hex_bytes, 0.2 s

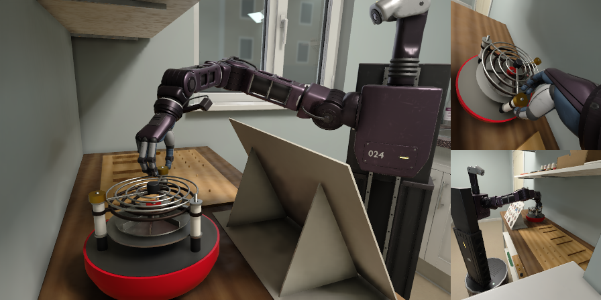R -134 200 599, 4 100 -3, -48 0 -88, 36, tips 12 15 104, 20 63 105, 5 63 105, -8 34 55, -18 33 50. Base. Camera 375, 1 25 97, 100 -2 0

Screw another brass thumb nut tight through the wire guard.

80080080080080080083980D7EB800800827800800828800800800800800800800800800800
